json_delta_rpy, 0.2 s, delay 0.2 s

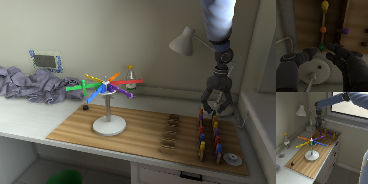R 839 -758 87, 0 0 -100, 1 100 0, 24, tips 0 -24 176, 15 23 178, -15 22 178. Base. Camera -56 -615 558, 88 24 -41, 25 -97 -1

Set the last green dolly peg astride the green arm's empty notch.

{"arm": {"grip": 0.14, "thumb": {"thumb_x": 0.0, "thumb_y": 1.7, "thumb_z": 0.2}, "index": {"index_x": 0.0, "index_y": -2.9, "index_z": -0.3}, "middle": {"middle_x": 0.0, "middle_y": -1.0, "middle_z": -0.1}}}
